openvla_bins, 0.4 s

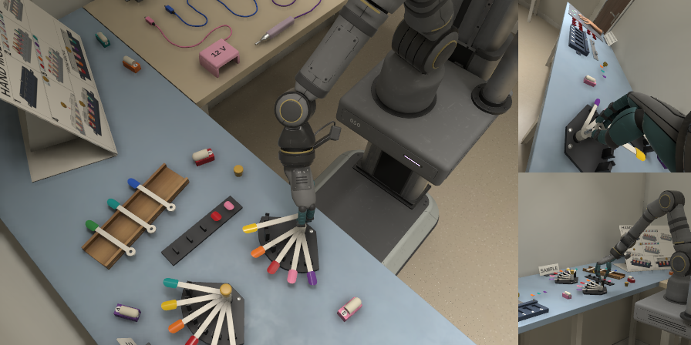R 86 80 937, 2 58 82, 6 81 -58, 11, tips 13 27 104, 18 49 106, 4 51 105. Base. Camera 1717, 1 -54 -84

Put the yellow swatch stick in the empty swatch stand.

129 129 130 128 130 131 0 128 128 128 128 128 128 128 128 128 128 128 128
